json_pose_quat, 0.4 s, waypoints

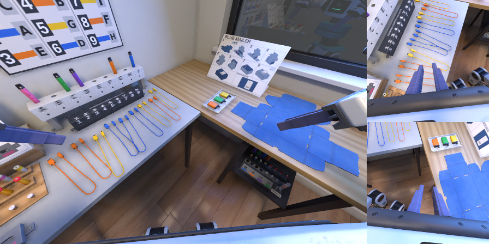R 358 -326 222, 45 16 -88, 34 -94 0, 26. L 357 326 221, 44 -16 -88, -34 -94 0, 26. Base. Head -4 48. Camera 147 -6 491, 67 -5 -74, -7 -100 0
{"right": {"position": [0.358, -0.326, 0.222], "rotation": [0.043, -0.955, -0.168, -0.241], "gripper": 0.026}, "left": {"position": [0.357, 0.326, 0.221], "rotation": [0.042, 0.955, -0.169, 0.240], "gripper": 0.026}, "base": [0.000, 0.000, 0.000], "head": [-0.074, 0.840]}

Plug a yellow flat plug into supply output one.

{"right": {"position": [0.359, -0.326, 0.221], "rotation": [0.043, -0.955, -0.169, -0.240]}, "left": {"position": [0.359, 0.326, 0.221], "rotation": [0.042, 0.955, -0.170, 0.239]}, "base": [0.098, 0.000, -0.001], "head": [-0.074, 0.841]}
